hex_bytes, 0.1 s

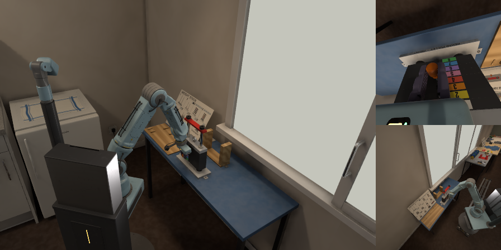R 0 996 1347, 12 99 8, -55 0 84, 20. Base. Camera 1108, 2 50 86, 100 -3 0

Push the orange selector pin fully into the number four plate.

7D980280A805762800D67800800800
